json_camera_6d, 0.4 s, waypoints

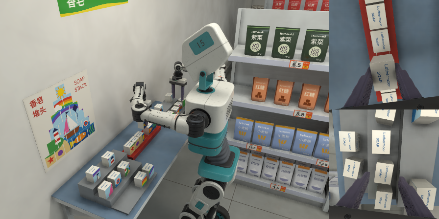R 104 -92 2050, 2 88 48, -85 -24 47, 66. L -148 84 1763, 2 88 48, -91 -18 38, 46. Base. Camera 1059, -2 -88 -48
{"right": {"position": [0.104, -0.092, 2.050], "rotation": [-0.527, 0.415, -0.742, -0.849, -0.238, 0.471], "gripper": 0.066}, "left": {"position": [-0.148, 0.084, 1.763], "rotation": [-0.423, 0.440, -0.792, -0.906, -0.182, 0.382], "gripper": 0.046}, "base": [0.000, 0.000, 0.000]}

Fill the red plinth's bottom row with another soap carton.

{"right": {"position": [0.106, -0.050, 2.073], "rotation": [-0.527, 0.419, -0.739, -0.849, -0.238, 0.471], "gripper": 0.066}, "left": {"position": [-0.146, 0.148, 1.798], "rotation": [-0.423, 0.448, -0.788, -0.906, -0.181, 0.383], "gripper": 0.040}, "base": [0.000, 0.000, 0.000]}
